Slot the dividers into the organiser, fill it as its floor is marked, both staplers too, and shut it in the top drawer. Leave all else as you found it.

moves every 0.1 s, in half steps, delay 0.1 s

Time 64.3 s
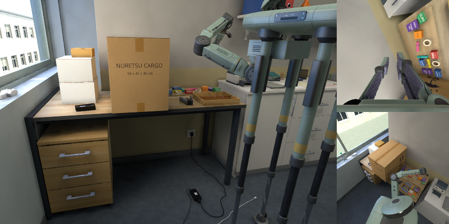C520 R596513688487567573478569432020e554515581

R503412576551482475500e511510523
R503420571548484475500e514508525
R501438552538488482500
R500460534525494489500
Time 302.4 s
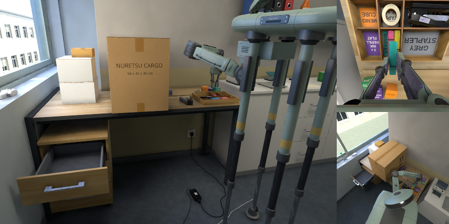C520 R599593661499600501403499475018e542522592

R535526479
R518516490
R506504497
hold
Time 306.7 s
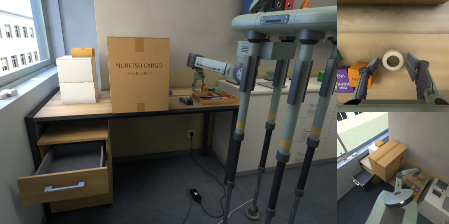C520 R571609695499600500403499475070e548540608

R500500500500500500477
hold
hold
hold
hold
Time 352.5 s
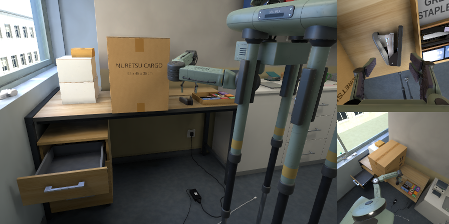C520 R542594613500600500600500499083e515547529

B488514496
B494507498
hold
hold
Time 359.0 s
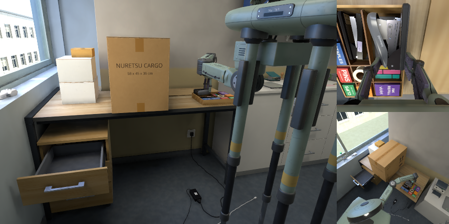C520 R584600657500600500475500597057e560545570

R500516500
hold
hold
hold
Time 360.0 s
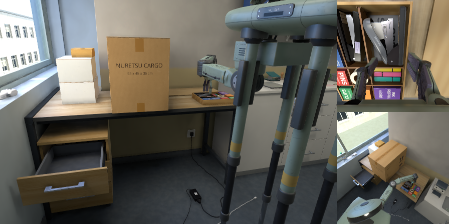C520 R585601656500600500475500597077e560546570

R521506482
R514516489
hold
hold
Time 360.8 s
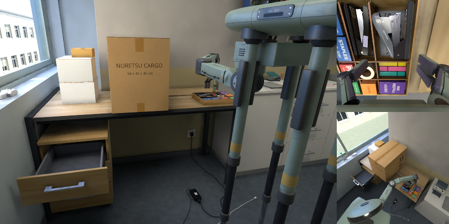C520 R589601653500600500475500597114e557545569

R500536500
R500534500
R499534501
R500534500
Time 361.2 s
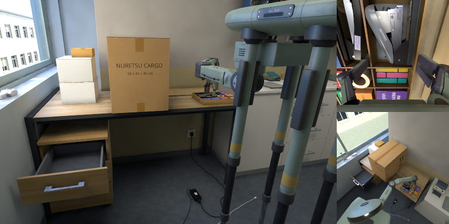C520 R589609654500600500474500597114e557550569

R501530499e497510497
R500518500e499500499
hold
R500500500
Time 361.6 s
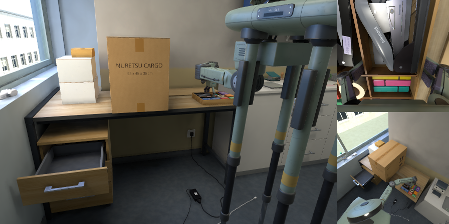C520 R589615654500600500474500597114e557552569

R500500500500500500466
hold
hold
hold
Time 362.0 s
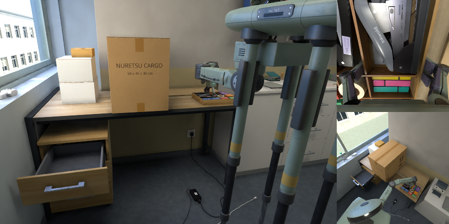C520 R589615654500600500474500597108e557552569

hold
hold
hold
hold
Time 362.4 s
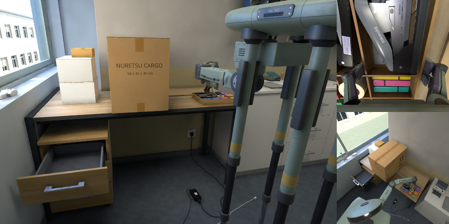C520 R589615654500600500474500597108e557552569

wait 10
R500500500
R500490500
R500480500
R500470500
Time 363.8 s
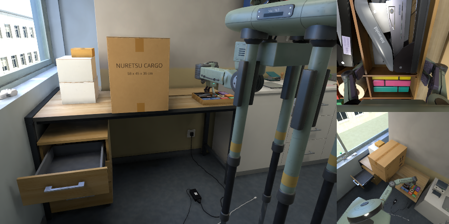C520 R589615654500600500474500597107e557552569

R501464499
R500464497
R500470497
R499478499
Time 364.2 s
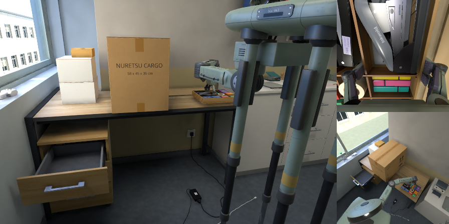C520 R589611654499600502474497597107e556550568

hold
R501490499
hold
hold
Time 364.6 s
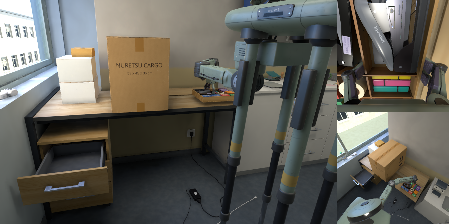C520 R589609654499600502474498597107e556549568

hold
hold
hold
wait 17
R490490473
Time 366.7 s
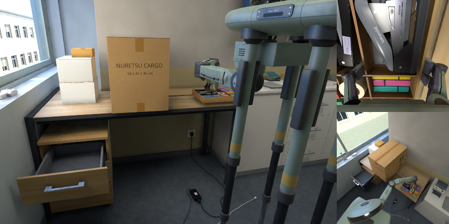C520 R589609654499600502474497597107e556549568

R480490449
R473490434
R473490425e435496458
R472492421e438492455
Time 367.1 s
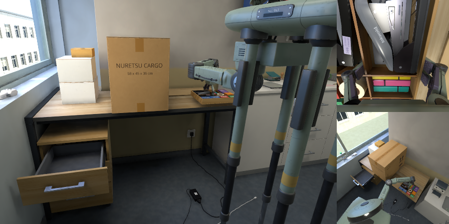C520 R585609643499600503474496597107e545550562

R470492422e441494449
R470492422
R469490421
R472490421
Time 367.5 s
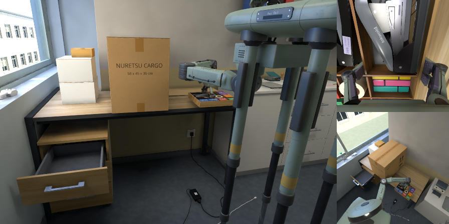C520 R578609627499600503474496597107e531549551

R472492421493502496500
R472492424e459494445
R469492421
R472492424493500499500
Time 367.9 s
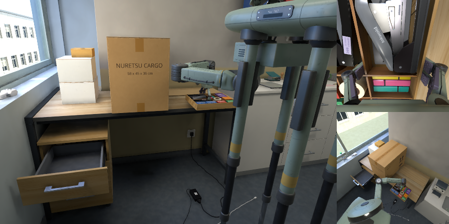C520 R572608611500600504475497597107e520549537

R472496421
R470492422
R472490424e473496436
R472492424e476496434
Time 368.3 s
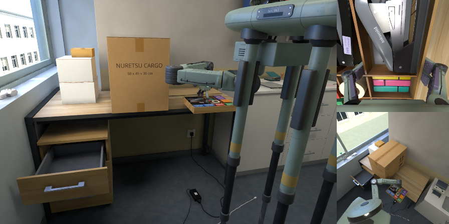C520 R565609594499600503475497597107e512550522

R470494422e479498431
R470494422e480498424
R473490425
R473492422
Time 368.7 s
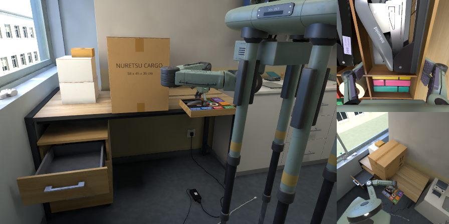C520 R559609578500600503475497597107e507550505

R472492426
R470494425
R473494428
R480492446e504494445
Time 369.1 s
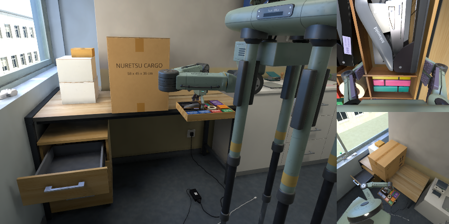C520 R553609561500600503476497597107e505551486

R486492463e503488463
R493494482
hold
R501492499
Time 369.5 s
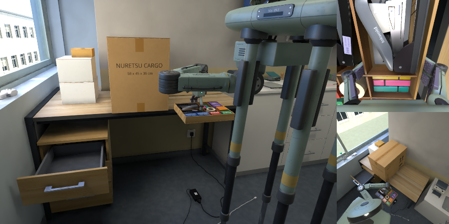C520 R550609555500600503475497597107e505551475

hold
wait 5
B501500501
B502501502
B502502504
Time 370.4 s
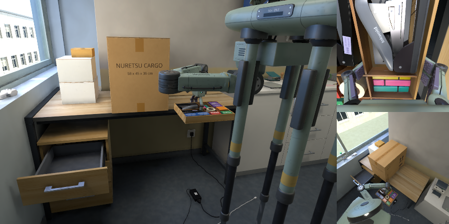C520 R550609555499600502475497597107e505551475

B503504506
B504505507
B505505508
B505505510
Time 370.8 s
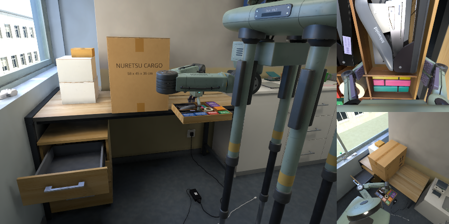C520 R546609554499600502473498596107e503551474

B506506511
B506507512
B507508512
B507508513
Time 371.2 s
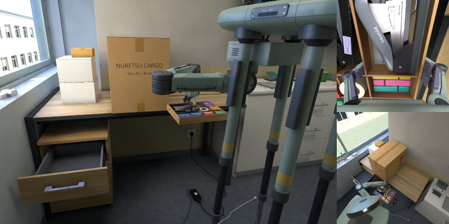C520 R538609553499600502470498595107e498551471

B507507513
B507507513
B507508512
B506507512
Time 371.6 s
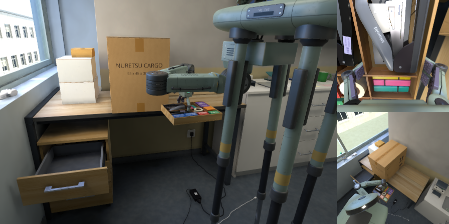C520 R529609551499600502466498594107e493551467

B506507512
B506506511
B505506509
B504505508
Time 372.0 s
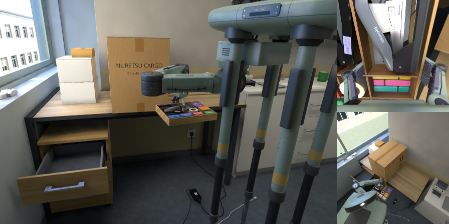C520 R521609548499600502463498593107e488551464

B504504507
B503503505
B502502503
B501501502
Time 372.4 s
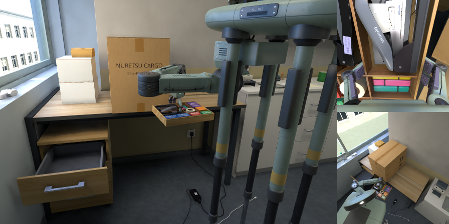C520 R517609547499600502461498592107e485551462

hold
B501501501
B501502503
B502503505
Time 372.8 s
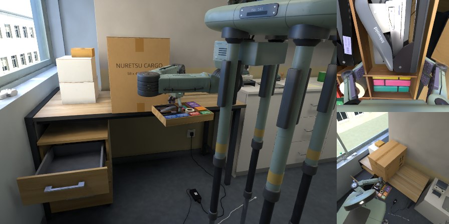C520 R516609547499600502461498592107e484551461

B503503506
B504504507
B505505508
B506506510
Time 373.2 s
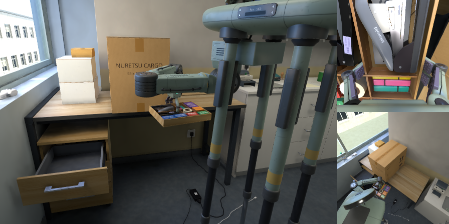C520 R512609545499600502459498591107e482551459

B506506511
B506507512
B506507512
B507508513
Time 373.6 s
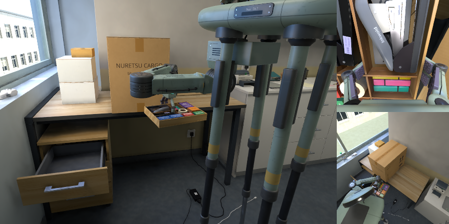C520 R505609543499600502456498590107e478551456

B507508513
B507508513
B507507513
B507507513
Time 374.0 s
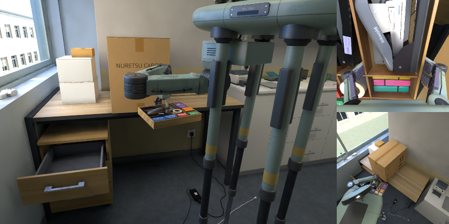C520 R496609539499600502453498588107e472551452

B507507512
B506507511
B506507511
B505506510
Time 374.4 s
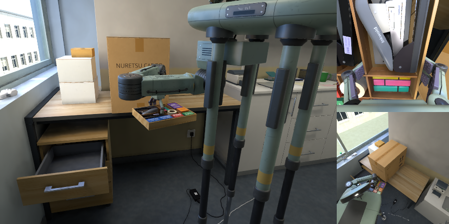C520 R488609536499600502449498586107e468551447

B505505508
B504504507
B503503506
B502502504
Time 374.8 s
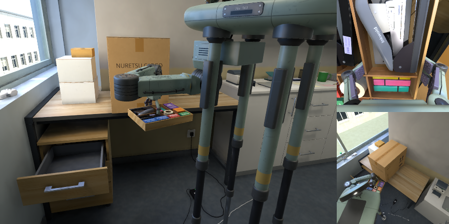C520 R483609533499600502447498585107e465551444

B502502502
hold
B500501501
B501501503
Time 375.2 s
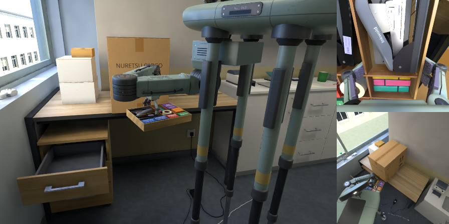C520 R482609533499600502447498585107e464551443

B502502504
B503503506
B504504507
B505505508
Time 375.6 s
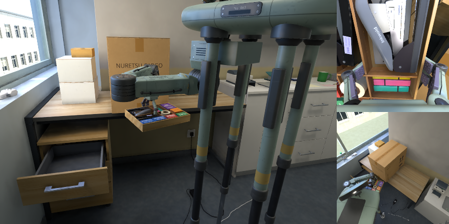C520 R479609531499600502446498584107e462551442

B505506509
B506506511
B506507512
B507507512
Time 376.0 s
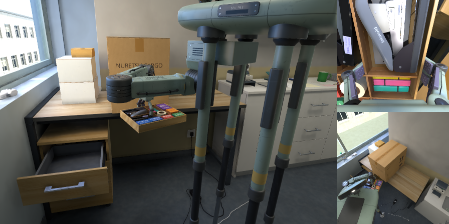C520 R473609528499600502443497582108e459551438

B507508512
B507508513
B507508513
B507507513
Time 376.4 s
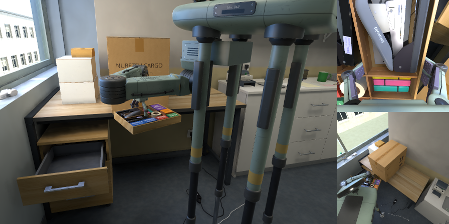C520 R465609523499600502440498580108e455551433

B506507512
B506507512
B506506511
B505506510
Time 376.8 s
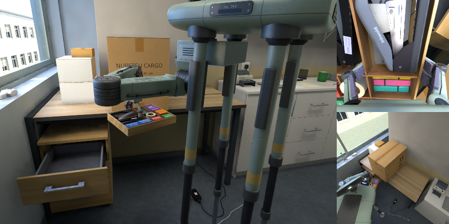C520 R458609519499600502437497578108e451551428

B504505508
B504504507
B503503506
B503502504
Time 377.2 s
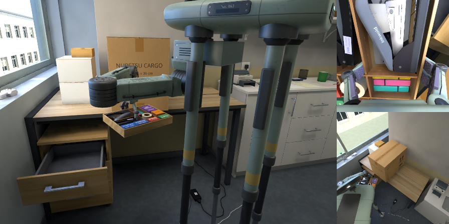C520 R453609516499600502435498576108e448551424

B502502502
hold
B501501502
B502502505
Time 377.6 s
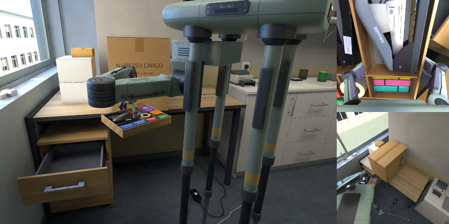C520 R452609515499600502435498576108e447551423

B504504508
B505506510
B506507511
B506507512
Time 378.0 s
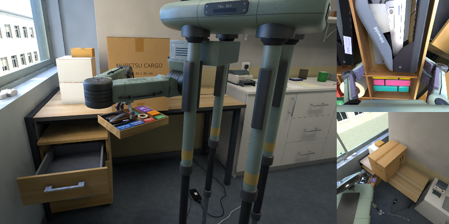C520 R448609511498600502433498574108e446551420

B506507511
B506506510
B505505508
B503503506
